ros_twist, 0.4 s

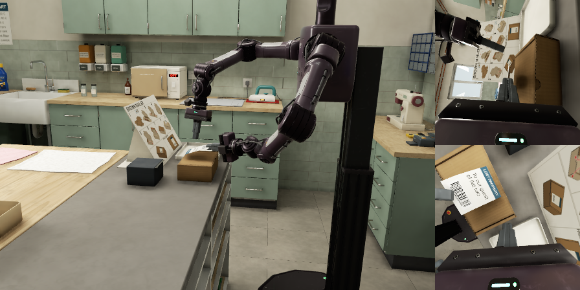R 560 -64 128, 9 16 -98, 94 -34 4, 0. L 478 52 115, 86 -49 -17, -19 0 -98, 0. Base. Camera 254 1525 517, 13 -96 -26, -99 -13 2

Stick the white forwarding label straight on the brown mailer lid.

right_twist: {linear: {x: -0.001, y: 0.172, z: -0.007}, angular: {x: -0.25, y: 0.08, z: 0.49}}
right_gripper: {position: 0.000}
left_twist: {linear: {x: -0.010, y: -0.015, z: -0.070}, angular: {x: 0.01, y: 0.01, z: 0.00}}
left_gripper: {position: 0.000}
cmd_vel: {linear: {x: 0.000, y: 0.000}, angular: {z: 0.000}}
